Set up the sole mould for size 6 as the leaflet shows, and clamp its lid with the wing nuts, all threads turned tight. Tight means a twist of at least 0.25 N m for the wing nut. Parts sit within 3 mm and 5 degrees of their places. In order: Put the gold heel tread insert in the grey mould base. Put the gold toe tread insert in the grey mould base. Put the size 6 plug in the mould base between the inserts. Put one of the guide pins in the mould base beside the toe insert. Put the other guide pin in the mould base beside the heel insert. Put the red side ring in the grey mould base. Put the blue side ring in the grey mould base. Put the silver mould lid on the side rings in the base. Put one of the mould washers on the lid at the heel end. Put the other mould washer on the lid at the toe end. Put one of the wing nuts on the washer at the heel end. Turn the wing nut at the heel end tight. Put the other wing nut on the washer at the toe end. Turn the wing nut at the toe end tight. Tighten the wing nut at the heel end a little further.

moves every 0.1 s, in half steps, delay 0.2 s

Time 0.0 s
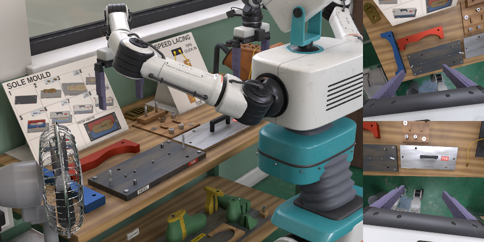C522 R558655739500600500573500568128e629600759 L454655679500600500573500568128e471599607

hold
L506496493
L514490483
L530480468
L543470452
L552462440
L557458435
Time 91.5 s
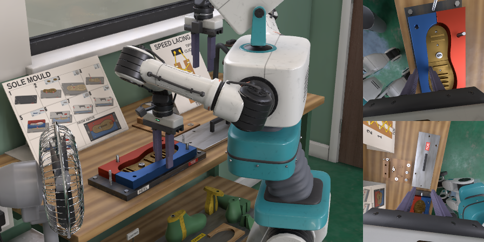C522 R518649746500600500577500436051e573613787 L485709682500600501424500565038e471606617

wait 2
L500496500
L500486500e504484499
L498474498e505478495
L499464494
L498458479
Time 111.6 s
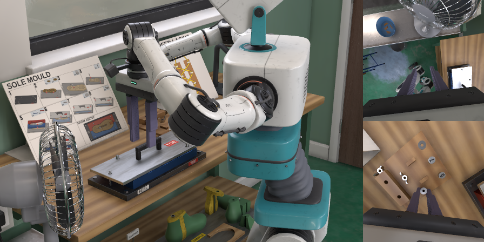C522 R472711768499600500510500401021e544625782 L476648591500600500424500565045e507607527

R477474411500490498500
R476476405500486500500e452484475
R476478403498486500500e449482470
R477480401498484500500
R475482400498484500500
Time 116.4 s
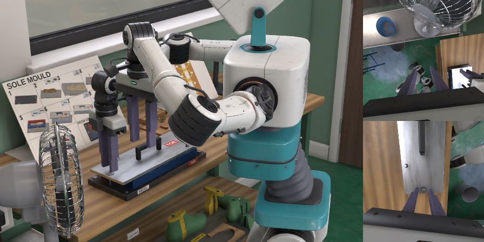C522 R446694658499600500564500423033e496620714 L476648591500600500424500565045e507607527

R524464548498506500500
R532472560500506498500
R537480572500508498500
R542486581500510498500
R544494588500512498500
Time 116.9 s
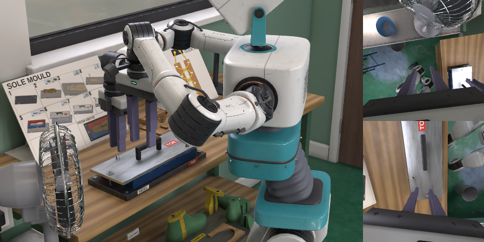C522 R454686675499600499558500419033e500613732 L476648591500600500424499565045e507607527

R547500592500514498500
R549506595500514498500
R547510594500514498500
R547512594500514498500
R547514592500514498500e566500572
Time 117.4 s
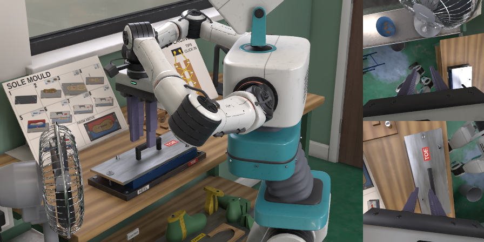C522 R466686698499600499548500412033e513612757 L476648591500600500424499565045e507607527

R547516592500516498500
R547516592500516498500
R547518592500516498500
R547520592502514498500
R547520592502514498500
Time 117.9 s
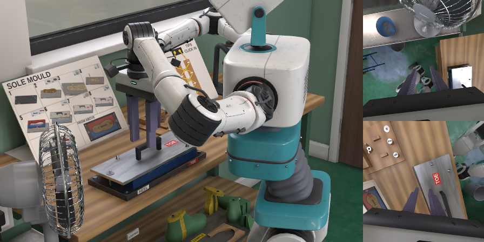C522 R480691726499600499533499406033e534615776 L476648591500600500424499565045e507607527

R547520592500516498500
R547520592500514498500e582514528
R547522592502514498500e581512522
R546522590502512498500 Le502494500
R546522590500512498500
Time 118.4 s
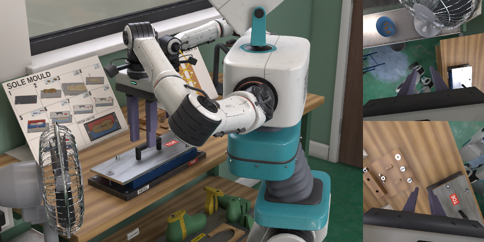C522 R494697752499600500520500402033e558620786 L476648591500600500424500565045e507608527

R547526592500512500500
R546528588500510500500
R540528578502508498500
R533528565502506498500
R521526544502504500500
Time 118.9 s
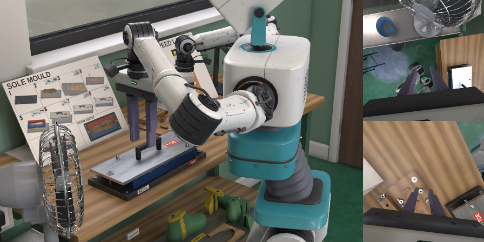C522 R506705776500600499511499401033e578626788 L476648591500600500424499565045e507607527

R513522525
R506512511500502500500
hold
hold
hold
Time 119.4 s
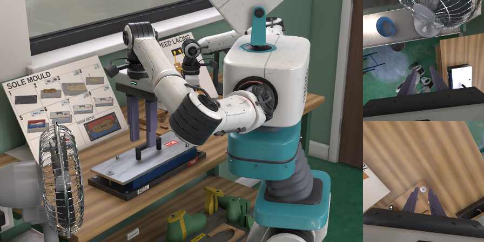C522 R508708781500600499509500400033e582627787 L476648591500600500424500565045e507607527

R500500500
R500502500
R498512500
R498522500
R498524500
R498524500
R500520500
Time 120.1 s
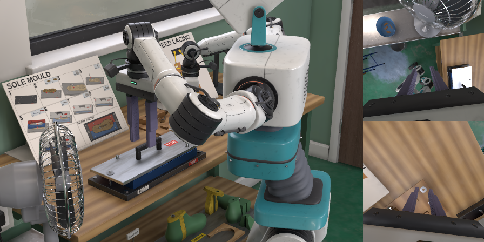C522 R508712781500600500509500400033e581627787 L476648591500600500424500565045e507607527

R500514500
R500508500
hold
hold
R500502500500500500466
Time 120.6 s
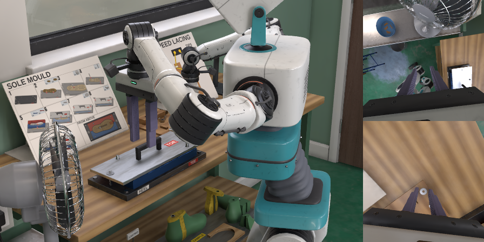C522 R508715781500600500509500400033e580628788 L476648591500600500424500565045e507607527

hold
hold
hold
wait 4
R500492500
R500480498500498500500
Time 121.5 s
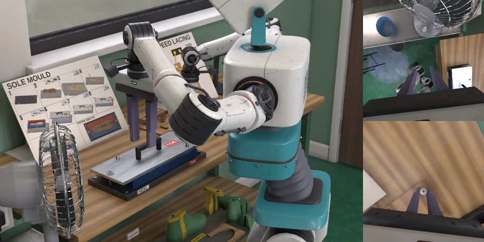C522 R508715781500600500509500400021e580628788 L476648591500600500424500565045e507607527

R499472487500494500500
R497468475500492498500
R494468460500486500500
R492468445500480500500
R492470433500474500500
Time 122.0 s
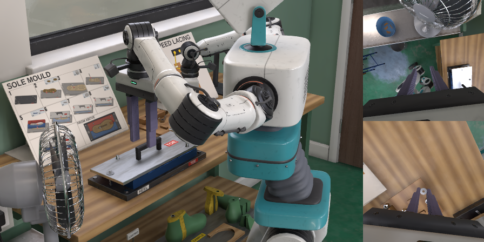C522 R507708775499600500516500401021e580627787 L476648591500600500424500565045e507607527

R490472424498470500500
R491474422498468500500e463484500
R490476424500466500500e461482500
R492478426500466500500e457486499
R492480425498466498500e451486497
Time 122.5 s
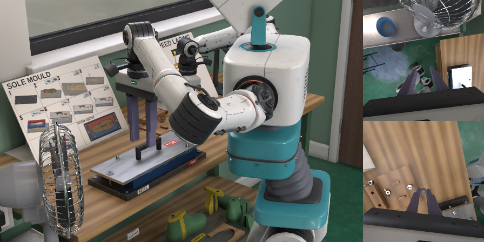C522 R504700755499600500544501410021e572623788 L476648591500600500424500565045e507607527

R489482420498466500500e444478494
R489484420498468500500e441482491
R491488422498472500500e437484486
R492494426498476500500
R493500441500482500500
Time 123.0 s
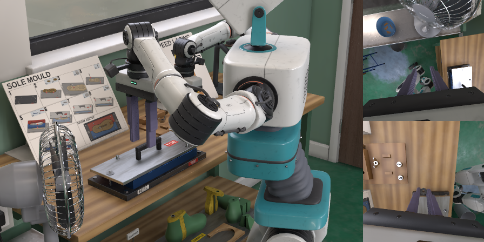C522 R502695731500600500571500429021e555619785 L476648591500600500424500565045e507607527

R495508458500488500500
R497516477498494502500
R498520489498496502500
hold
R500504500
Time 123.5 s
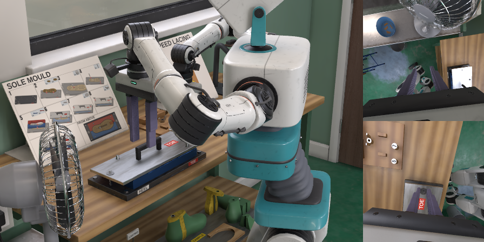C522 R501698723500600500577500436021e546618782 L476648591500600500424500565045e507607527

hold
R500500500
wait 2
R498502500
R498506500
R500508500
R500508500
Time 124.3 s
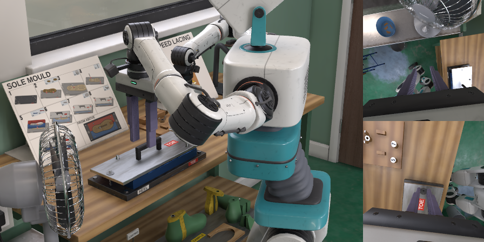C522 R500699723500600499577500436021e545619782 L476648591500600500424500565045e507607527

R500508500
R500510500
R500512500
R500510500
R500508500
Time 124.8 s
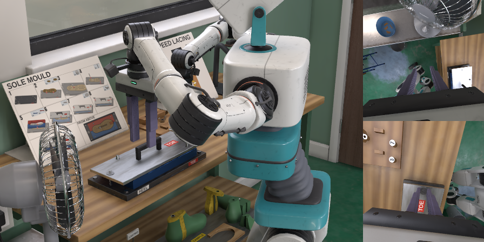C522 R500702723499600499577500436021e545620782 L476648591500600500424500565045e507607527

hold
hold
R500502500500500500513
hold
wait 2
R502502500
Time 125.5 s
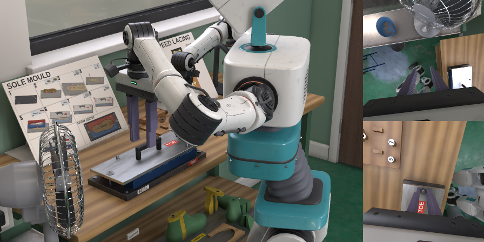C522 R500703723499600500577500436031e545620782 L476648591500600500424500565045e507607527

hold
R502500500
R502492500
R500480502
R496474509500500500497
R493476521500500500495
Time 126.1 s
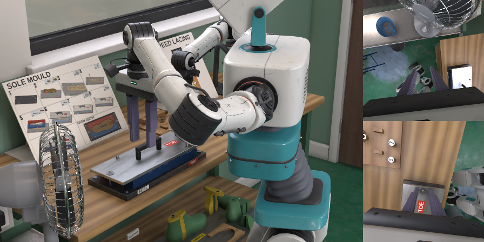C522 R500701723499600499577500436034e545620782 L476648591500600500424500565045e507607527

R489482541500502500500
R483490560500504498496
R477498577500504498500
R474506591502504500500e537506510
R472510598502504500500e537504510
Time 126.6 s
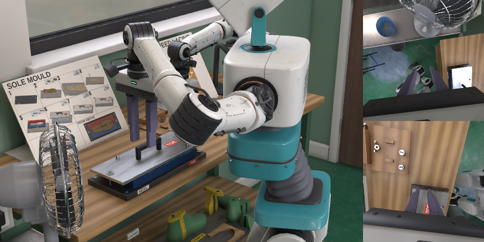C522 R496697736500600499575499434026e553620785 L476648591500600500424500565045e507607527

R470512600502506500500e523504505
R470516600502506500500
R470516600502506500500
R472516600502506500500
R472516598502506502500
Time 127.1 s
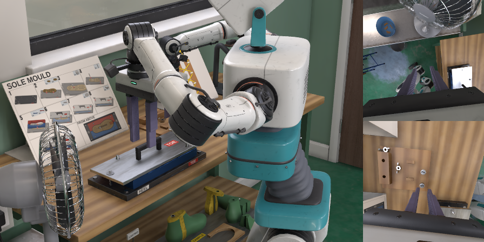C522 R488700764501600500572499430026e559622786 L476648591500600500424500565045e507607527

R472514588
R477512575502504500500
R482508553
R488506534
R494502517
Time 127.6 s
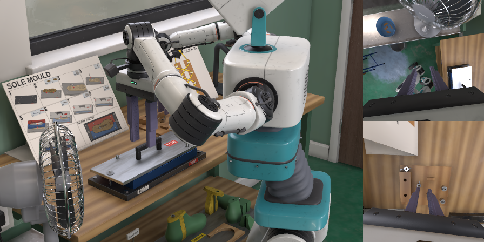C522 R482704786500600499569499428026e556624786 L476648591500600500424499565045e507607527

R497500503
hold
hold
R498516500
R496534499e490502498
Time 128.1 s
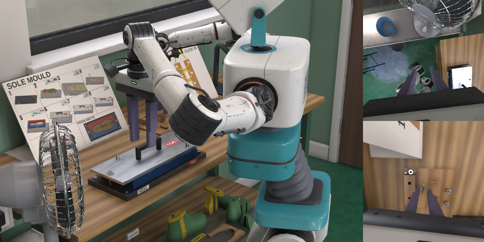C522 R481704788500600500569500428026e555624786 L476648591500600500424500565045e507607528

R498540498
R498536498
R500530500
R500520500
R500510500
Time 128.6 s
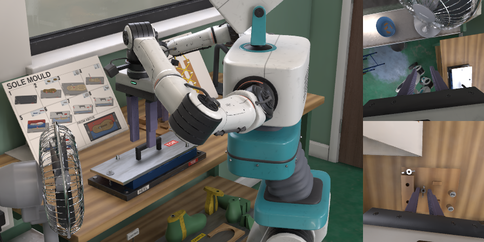C522 R481714788500600500569500428026e553626785 L476648591500600500424500565045e507607527

hold
hold
R500500500500500500474
hold
hold
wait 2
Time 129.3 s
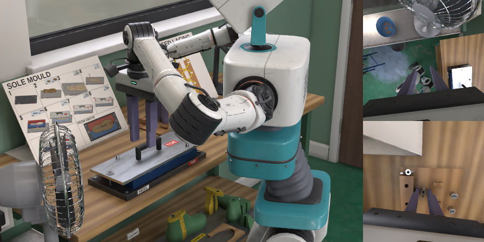C522 R481715788500600500569500428016e553626785 L476648591500600500424500565045e507607527

hold
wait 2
R500488500
R497478495500498500500
R490472479
R482470461500496500500
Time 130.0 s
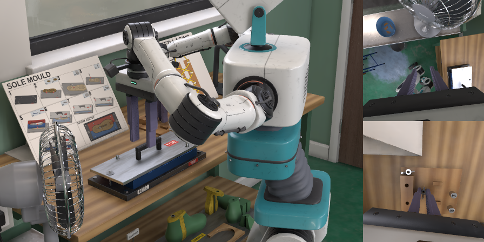C522 R480712787500600500570500428016e553626785 L476648591500600500424500565045e507607527

R473470439500492500500
R464472420498488500500
R460476411498486500500
R459480409500486500500e446486478
R459482407500484500500e442480473
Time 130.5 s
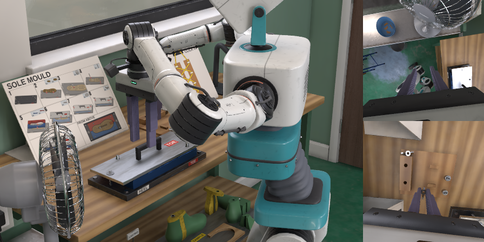C522 R472705770500600500575500434016e545623782 L476648591500600500424500565045e507607527

R459482407500484500500e445488471
R457484407498482502500e442494467
R459486409498482500500e439490460
R459484409500482500500
R457484407500482502500
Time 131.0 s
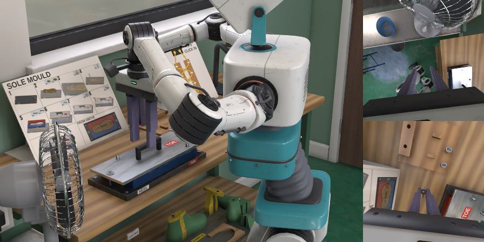C522 R460700741500600500586500449016e528619773 L476648591500600500424500565045e507607527

R457488407500482502500
R459488407500482502500
R459486407500484500500
R459486409500484500500
R457486407500484502500
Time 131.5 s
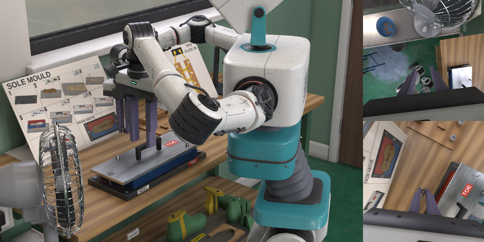C522 R449696718500600500593500463016e512618757 L476648591500600500424500565045e507607527

R459486409500486502500
R463488418500490502500
R468490432500492502500
R478494452
R485496468500498500500
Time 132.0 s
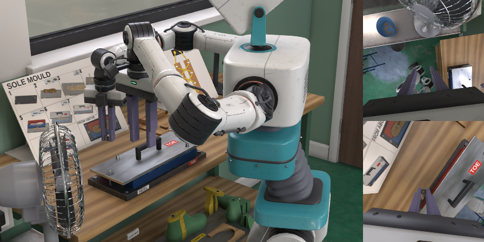C522 R438693693500600500597500474016e500619736 L476648591500600500424500565045e507607527

R491496484
hold
R500500500500500502500
hold
hold
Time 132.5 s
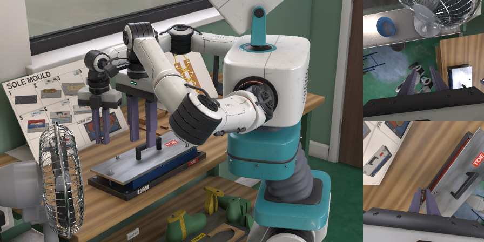C522 R437692690500600500597500475016e499619731 L476648591500600500424500565045e507607527

B499500501
B495500511
B488500528
L503500497 B480499544
B475499554
R500498498 B475499556
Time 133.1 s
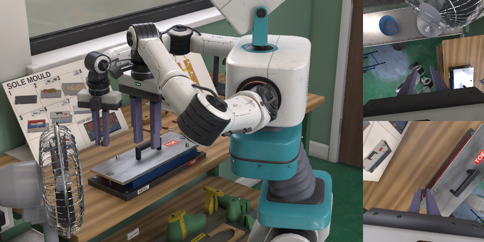C522 R438693681500600500598500481016e498619725 L483648585500600500420500560045e521607522

B478499548
B485499533
B494500515
R499502504 L495500503
hold
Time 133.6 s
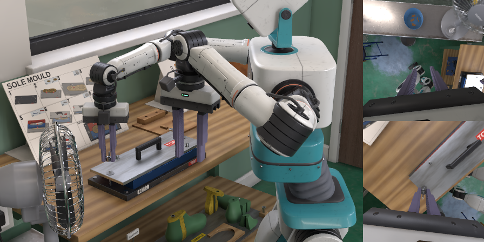C522 R446692656499600500600501498016e497619710 L507648569499600500411499546045e551607514

hold
hold
hold
L500500500
hold
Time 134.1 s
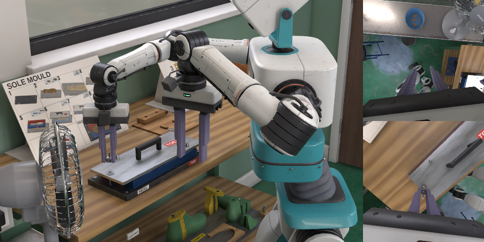C522 R445692656500600500600500498016e496619711 L506648569500600500411500546045e550607514

hold
R500500502
R502502502
R502514502
R502528502
R500528500
R500522500
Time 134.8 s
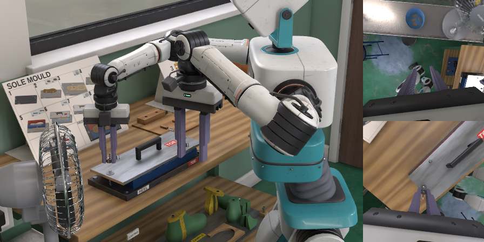C522 R446694657500600500600500498016e496621712 L506648569500600500411500546045e550607514

hold
R500502500
hold
R500500500
hold
hold
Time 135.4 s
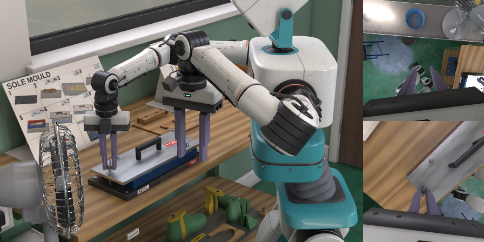C522 R445698657500600500600500498016e496622712 L506648569500600500411500546045e550607514

R500502500
R500506500
R500508500
R500508500
R500508500
R500508498
R500508498500508500500
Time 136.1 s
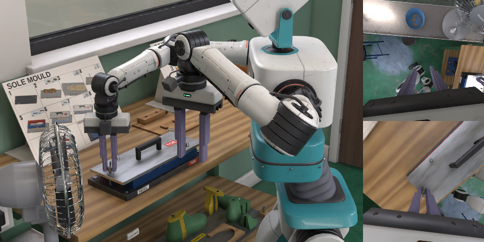C522 R445700657500600500600500498016e496623712 L506648569500600500411500546045e550607514

R500504500500550500500
R500504500500594500500
R500504500500612500500
R500504500500616500500
R500504500500616500500
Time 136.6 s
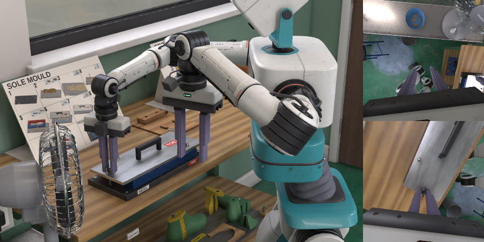C522 R445701657500600500582500442016e496623711 L506648569500600500411500546045e550607514

R500504498500616500500
R500504498500616500500
R502504498500608500500
R502504498500566500500
R502504498500522500500
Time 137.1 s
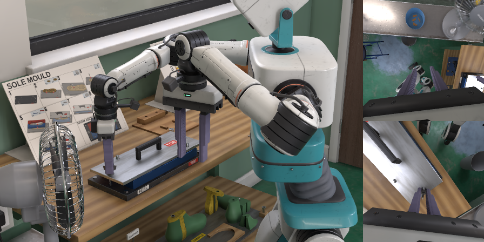C522 R445701657500600500486500401016e496622711 L506648569500600500411500546045e550607514

hold
hold
R500504498500500500520
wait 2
R500502498
R500496498
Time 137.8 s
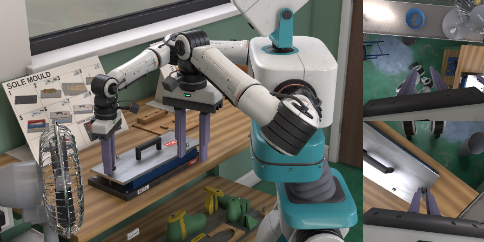C522 R445701657500600500477500403032e496622710 L506648569500600500411500546045e550607514

R499486496
R502478490498498500500
R521484488498490500500
R538494484500480500500e503480513
R532500474500476500500e501488496
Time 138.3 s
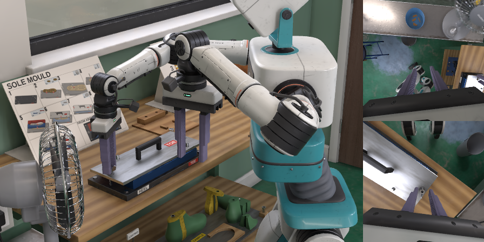C522 R446698655500600500478500402036e496620711 L506648569500600500411500546045e550607514

R516500467500476500500
R497502467500474500500
R481500467498474500500
R464500478498476500500
R455500490500476500500
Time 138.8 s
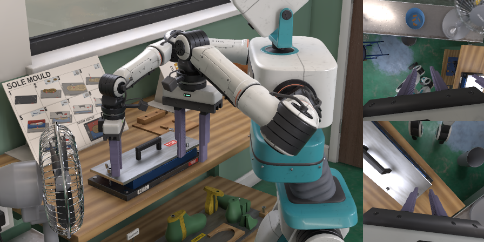C522 R451698648500600500502500400037e496620705 L506648569500600500411500546045e550607514

R456502505500474502500
R465502519500474502500
R481500533500476502500
R500500539500476502500
R517500543500476502500
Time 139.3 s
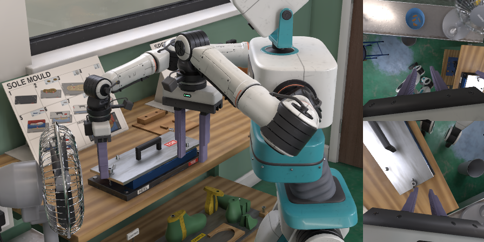C522 R441698649500600499528499404035e496623699 L506648569500600500411499546045e550607514

R535502538502476500500
R547500529502476498500
R555500518500476498500
R548500498500476500500
R537500481500476498500
